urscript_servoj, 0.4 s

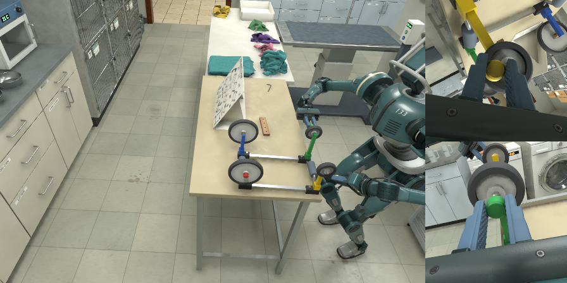R joints 33 60 -42 117 -36 32 -76, 436 -96 997, 26 96 -1, 96 -26 -1, 22. L joints 85 73 -83 96 -43 58 67, 499 254 996, 26 -80 -54, 74 -20 64, 22. Torso joints 328. Base. Camera 1199 917 1882, -19 -73 -66, -98 22 4
servoj([0.5749, 1.0477, -0.7321, 2.0377, -0.6323, 0.5519, -1.3269]) # right
rq_move(205) # right
servoj([1.4888, 1.2687, -1.4503, 1.6723, -0.7529, 1.0163, 1.1776]) # left
rq_move(205) # left
set_torso([0.328])
set_base([0.000, 0.000, 0.0000])

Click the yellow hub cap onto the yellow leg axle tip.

servoj([0.5887, 1.0382, -0.7463, 2.0377, -0.6456, 0.5421, -1.3150]) # right
rq_move(252) # right
servoj([1.4809, 1.1915, -1.4424, 1.5766, -0.7351, 1.0410, 1.1529]) # left
rq_move(253) # left
set_base([0.000, 0.000, -0.0001])
